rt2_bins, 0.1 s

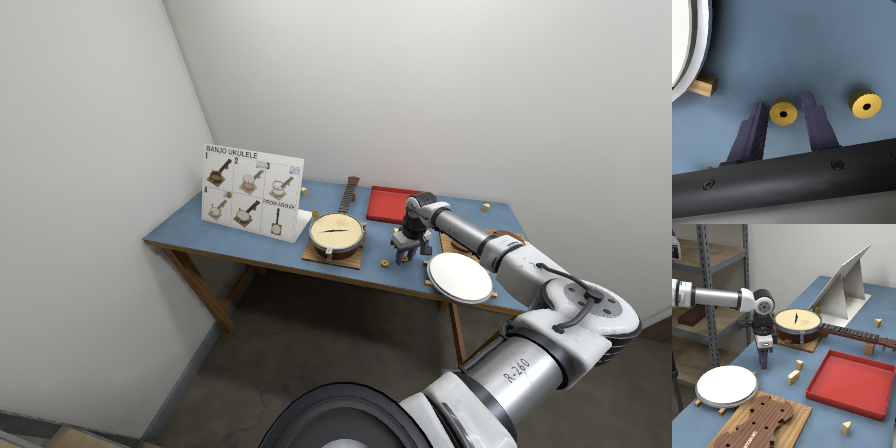R 760 -175 13, -1 1 -100, -46 89 1, 34. Base. Camera 254 8 598, 75 7 -66, 9 -100 0

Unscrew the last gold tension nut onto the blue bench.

0 128 128 133 127 129 121 176 128 128 128
